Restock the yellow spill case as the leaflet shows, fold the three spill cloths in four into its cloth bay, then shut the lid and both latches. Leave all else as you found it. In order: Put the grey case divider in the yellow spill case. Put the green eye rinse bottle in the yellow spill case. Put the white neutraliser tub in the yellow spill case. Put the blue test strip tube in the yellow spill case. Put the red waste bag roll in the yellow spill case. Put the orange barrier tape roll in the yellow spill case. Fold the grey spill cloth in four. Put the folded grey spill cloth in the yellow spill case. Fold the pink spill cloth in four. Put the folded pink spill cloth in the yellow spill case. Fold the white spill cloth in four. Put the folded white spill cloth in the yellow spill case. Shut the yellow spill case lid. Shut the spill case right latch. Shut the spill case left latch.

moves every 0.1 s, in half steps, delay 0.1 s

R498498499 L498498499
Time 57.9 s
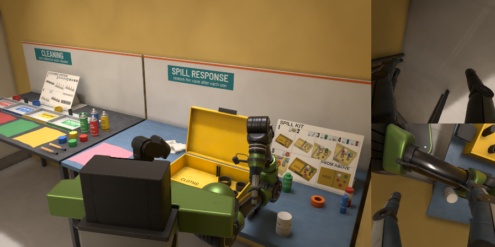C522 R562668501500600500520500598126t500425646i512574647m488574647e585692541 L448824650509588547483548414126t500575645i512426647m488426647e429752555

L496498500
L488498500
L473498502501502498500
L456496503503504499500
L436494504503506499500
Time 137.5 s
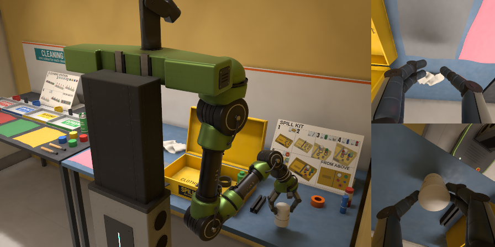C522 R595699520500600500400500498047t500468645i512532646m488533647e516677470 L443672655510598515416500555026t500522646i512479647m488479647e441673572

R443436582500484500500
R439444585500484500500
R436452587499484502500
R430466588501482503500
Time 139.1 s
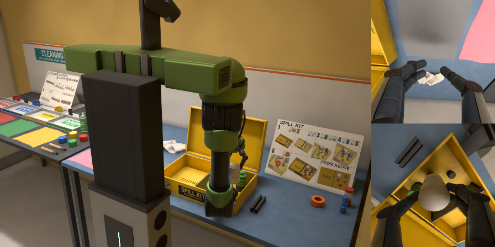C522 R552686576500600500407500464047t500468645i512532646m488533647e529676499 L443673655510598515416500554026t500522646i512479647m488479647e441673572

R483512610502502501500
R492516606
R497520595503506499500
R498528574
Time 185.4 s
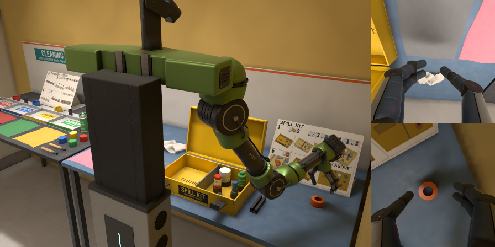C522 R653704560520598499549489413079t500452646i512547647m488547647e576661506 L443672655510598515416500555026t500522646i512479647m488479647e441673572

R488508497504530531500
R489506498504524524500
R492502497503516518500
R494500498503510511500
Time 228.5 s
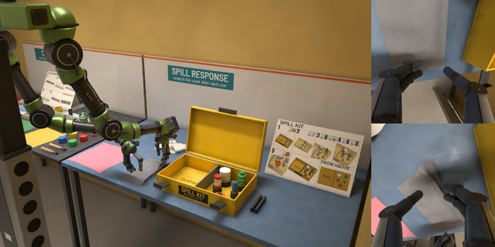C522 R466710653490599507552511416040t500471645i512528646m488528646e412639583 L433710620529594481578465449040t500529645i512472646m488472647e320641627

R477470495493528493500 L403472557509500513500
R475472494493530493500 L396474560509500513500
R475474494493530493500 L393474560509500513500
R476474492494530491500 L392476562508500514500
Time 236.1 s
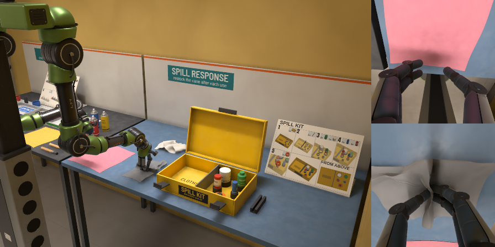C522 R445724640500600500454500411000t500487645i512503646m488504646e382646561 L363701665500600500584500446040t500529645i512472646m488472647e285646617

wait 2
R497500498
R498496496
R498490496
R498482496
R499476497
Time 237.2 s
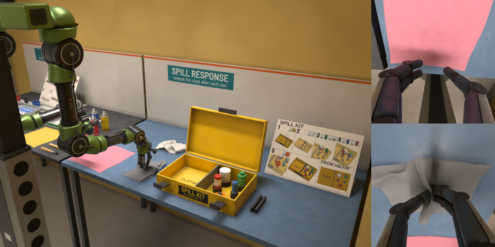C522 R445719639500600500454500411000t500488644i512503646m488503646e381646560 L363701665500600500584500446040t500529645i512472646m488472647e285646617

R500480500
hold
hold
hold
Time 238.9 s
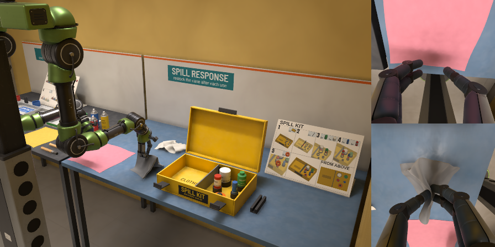C522 R446701639500600500454500411000t500489644i512503646m488503646e381646559 L363701665500600500584500446040t500529645i512472646m488472647e285646617

R502444497
R504444498
R504446498
R503452499
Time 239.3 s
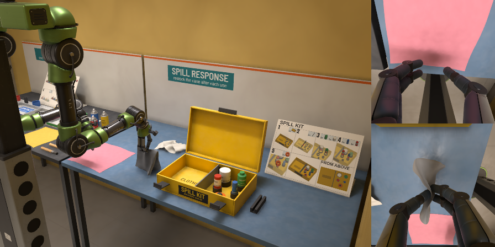C522 R447692639500600500454500411000t500489644i512503646m488503646e381646560 L363701665500600500584500446040t500529645i512472646m488472647e285646617

R501464498
R499474497
hold
R498492499
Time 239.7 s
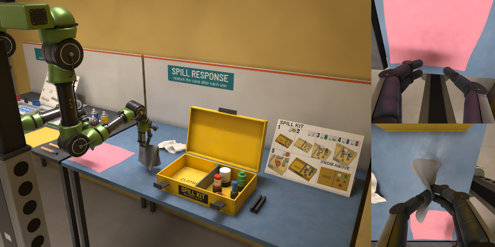C522 R447687639500600500454500411000t500489644i512503646m488503646e382646560 L363701665500600500584500446040t500529645i512472646m488472647e285646617

R498496499
hold
hold
hold
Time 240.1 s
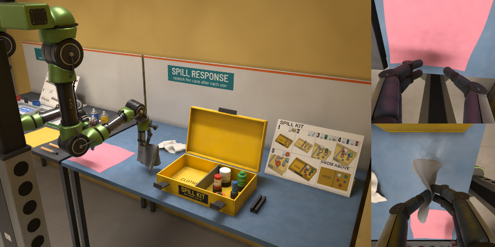C522 R447686639500600500454500411000t500489644i512503646m488503646e382646560 L363701665500600500584500446040t500529645i512472646m488472647e285646617

hold
hold
hold
R499494497
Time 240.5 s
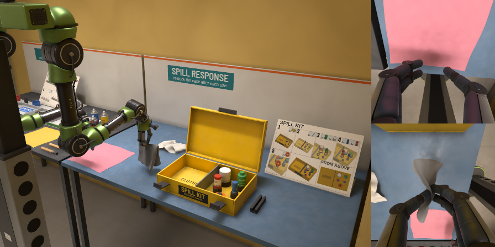C522 R447686639500600500454500411000t500489644i512503646m488503646e382646560 L363701665500600500584500446040t500529645i512472646m488472647e285646617

R502488497
R508478495
R510468495
R517454492
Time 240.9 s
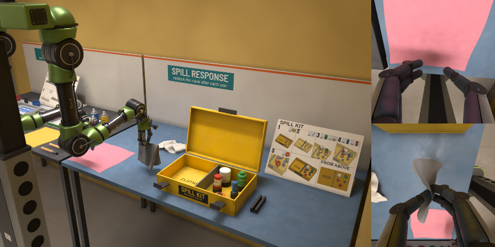C522 R448684638500600500454500411000t500489644i512503646m488503646e382646561 L363701665500600500584500446040t500529645i512472646m488472647e285646617

R521442489
R527434487500502500500
R534432484
R541438481
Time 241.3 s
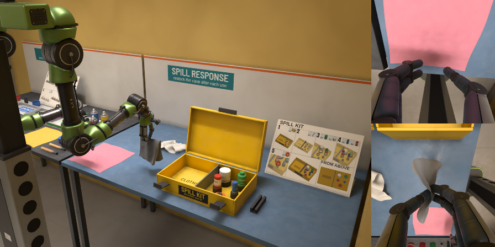C522 R452676637500600500453500411000t500489644i512503646m488503646e385646564 L363701665500600500584500446040t500529645i512472646m488472647e285646617

R549446479500502500500
R558458475
R566468473498504499500
R573478470
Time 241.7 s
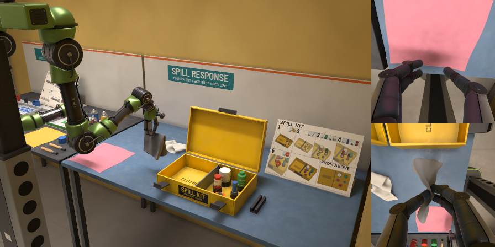C522 R459668634500600500453500412000t500489644i512503646m488503646e391646568 L363701665500600500584500446040t500529645i512472646m488472647e285646617

R577486468498504499500
R580490467500504500500
R581492466500504500500
R581494469501504498500
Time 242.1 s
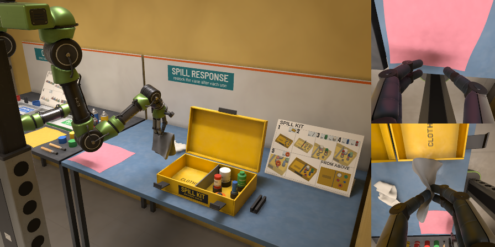C522 R472666629499600500451500413000t500489644i512503646m488503646e398645571 L363701665500600500584500446040t500529645i512472646m488472647e284646617

R582496471501504498500
R582498476499504497500
R583498481
R584502487498504499500
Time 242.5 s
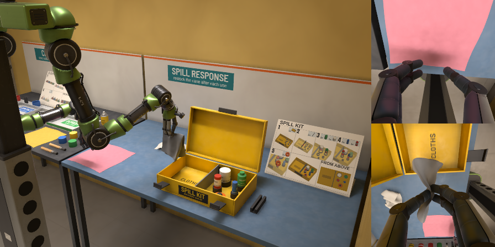C522 R485666625500600500449500414000t500489644i512503646m488503646e406643574 L363701665500600500584500446040t500529645i512472646m488472647e284646617

R585504492500504500500
R585506497
R585508499501504498500
R580510501
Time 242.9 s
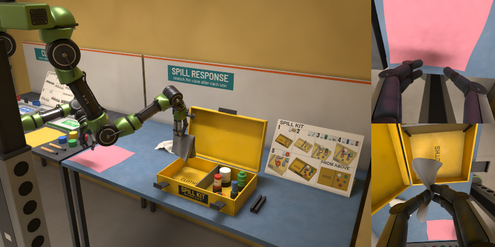C522 R498667624499600500447500415000t500489644i512503646m488503646e416639576 L363701665500600500584500446040t500529645i512472646m488472647e284646617

R574514502
R564518503501502498500
R553524503
R538530503
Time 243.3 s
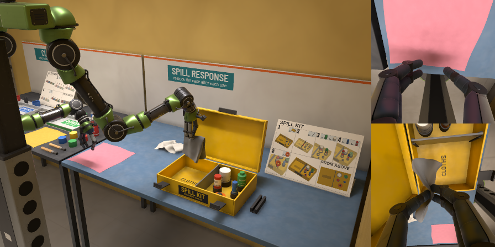C522 R510669625500600500446500416000t500489644i512503646m488503646e424635578 L364701665500600500584500446040t500529645i512472646m488472647e284646616

R527536503
R516540505
R508544505500502500500
R504544505
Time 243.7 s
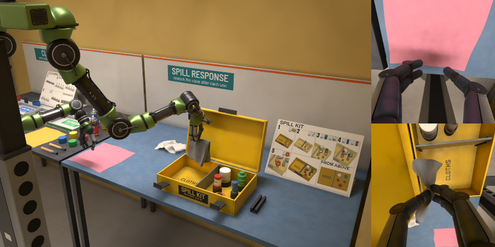C522 R515675625500600500446500416000t500489644i512503646m488503646e426634579 L364701665500600500584500446040t500529645i512472646m488472647e284646616

R502542504
R501536503
R498528503
R498520503
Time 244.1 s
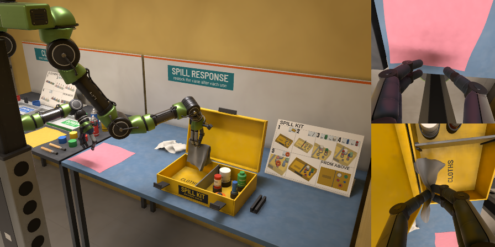C522 R516682626499600500445500416000t500489644i512503646m488503646e426634579 L364701665500600500584500446040t500529645i512472646m488472647e284646616

R497514501
hold
R498502499501500498500
hold
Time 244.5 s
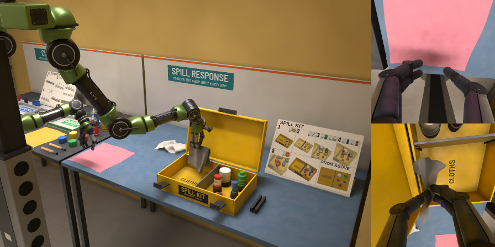C522 R516684626499600500445500416000t500489644i512503646m488503646e426634579 L364701665500600500584500446040t500529645i512472646m488472647e284646616

hold
hold
hold
hold
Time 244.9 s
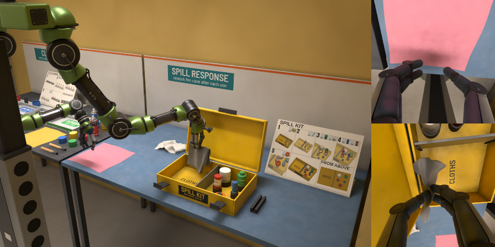C522 R516685626500600500445500416000t500489644i512503646m488503646e426634579 L364701665500600500584500446040t500529645i512472646m488472647e284646616

hold
hold
hold
hold
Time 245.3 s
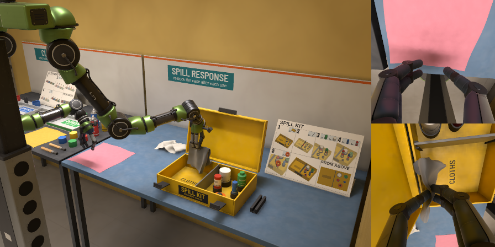C522 R516685626500600500445500416000t500489644i512503646m488503646e426634579 L364701665500600500584500446040t500529645i512472646m488472647e284646616

R497500498
R493504496
R491512492
R488520485
R486528481
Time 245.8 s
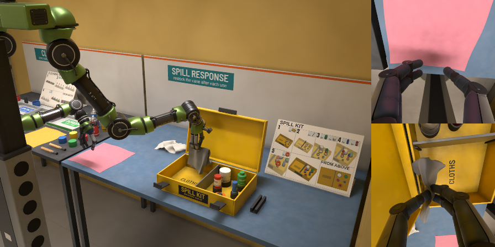C522 R515686625500600500445500416000t500489644i512503646m488503646e425635579 L364701665500600500584500446040t500529645i512472646m488472647e284646616

R483534478
R481538474497500501500
R479538473
R479536473497500501500
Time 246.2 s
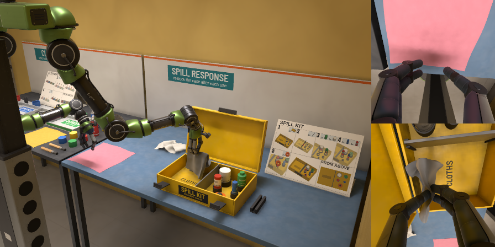C522 R513692622500600500445499416000t500489644i512503646m488503646e422637577 L364701665500600500584500446040t500529645i512472646m488472647e284646616

R478536472496500502500
R479536470496500502500
R477536469495500504500
R478534467495500504500
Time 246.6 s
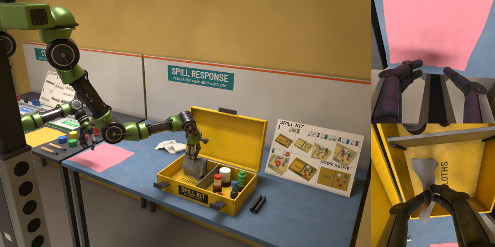C522 R510698617498600498445497416000t500489644i512503646m488503646e420638575 L363701665500600500584500446040t500529645i512472646m488472647e284646617

R477534469493500503500
R479534470493500503500
R479534470
R479534470495500504500
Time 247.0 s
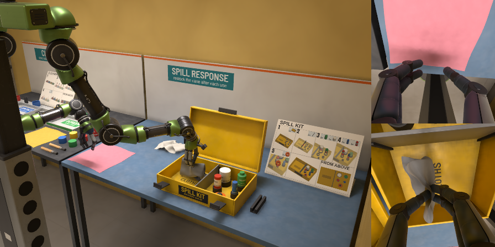C522 R507704613496600495445494416000t500489644i512503646m488503646e417639573 L364701665500600500584500446040t500529645i512472646m488472647e284646617

R477536469495500504500
R477534469493500503500
R477534469493500503500
R479532470493500503500
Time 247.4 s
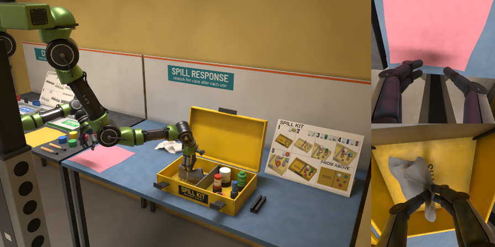C522 R504709608495600492446490417000t500489644i512503646m488503646e415640572 L364701665500600500584500446040t500529645i512472646m488472647e284646617

R479530470495500504500
R479526473495500504500
R479524473495500504500
R481520474493500503500
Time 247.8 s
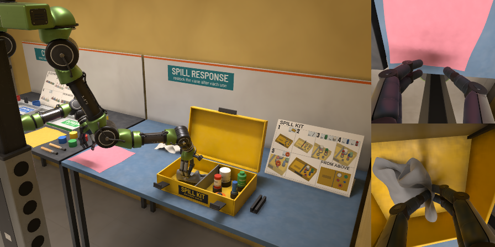C522 R501714604492599489446487417000t500489644i512503646m488503646e414641571 L364701665500600500584500446040t500529645i512472646m488472647e284646617

R481518474493500503500
R483518475493500503500
R483518475493500503500
R482518477493500503500
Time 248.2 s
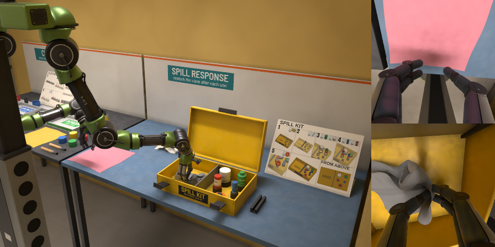C522 R498717600491599486446483418000t500489644i512503646m488503646e412641570 L363701665500600500584500446040t500529645i512472646m488472647e284646617

R483514478495500504500
R486512484
R491508487496500502500
R493504493
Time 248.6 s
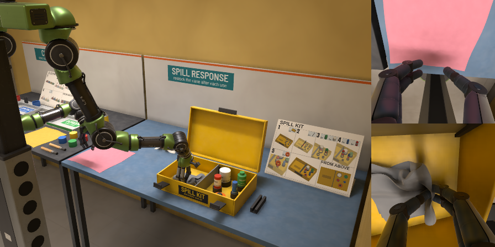C522 R496719597489598483446480418000t500489644i512503646m488504646e412642570 L363701665500600500584500446040t500529645i512472646m488472647e284646617

hold
hold
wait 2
R498496499
R499490502503500499500
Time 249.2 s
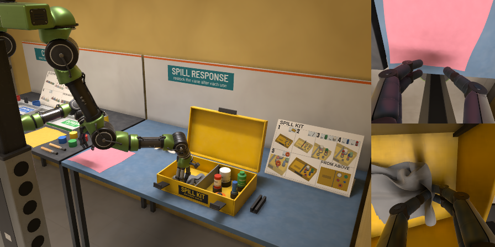C522 R496720596489598482446479418000t500489644i512503646m488504646e411642570 L363701665500600500584500446040t500529645i512472646m488472647e284646617

R501482503
R503472507504500498500
R505460508505500496500
R507450511508500495500
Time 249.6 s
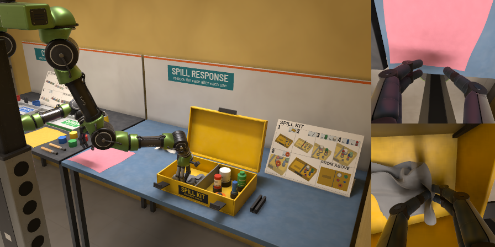C522 R497716597490598484446481418000t500489644i512503646m488504646e411642569 L364701665500600500584500446040t500529645i512472646m488472647e284646617

R506442513509500494500
R508436514509500494500
R507432516509498494500
R507428516509496494500
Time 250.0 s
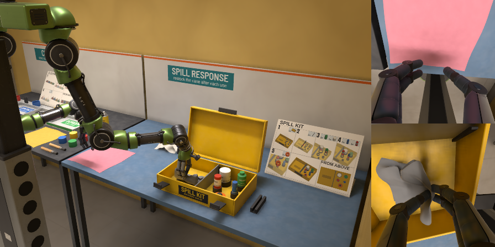C522 R498707599493599489446487417000t500489644i512503646m488504646e409642569 L363701665500600500584500446040t500529645i512472646m488472647e284646617

R505424518510494495500
R503418518510494495500
R500414519509492496500
R497410519508488495500
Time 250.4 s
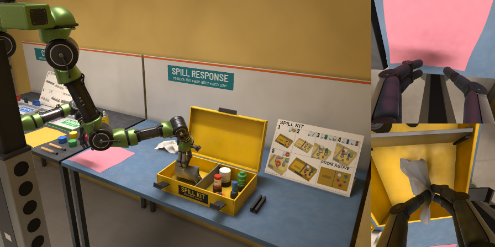C522 R499695602496600494448493415000t500489644i512503646m488503646e408642569 L364701665500600500584500446040t500529645i512472646m488472647e285646617

R495408518507486497500
R494406520507484497500
R489410521507484497500
R482416524507480497500
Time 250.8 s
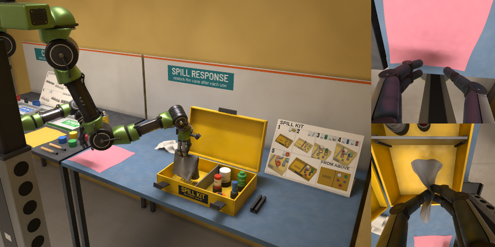C522 R499681606499600497455497411000t500489644i512503646m488503646e410642569 L364701665500600500584500446040t500529645i512472646m488472647e285646617

R473428528506478499500
R464440531504474498500
R450454537503468499500
R438466542503464499500
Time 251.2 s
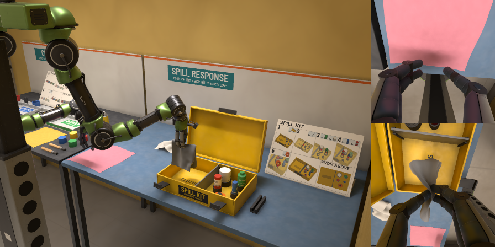C522 R494672611500600499467500406000t500489644i512503646m488503646e409642570 L364701665500600500584500446040t500529645i512472646m488472647e285646617

R428476547502460501500
R422484548500460500500
R419488550500458500500
R418492552500458500500
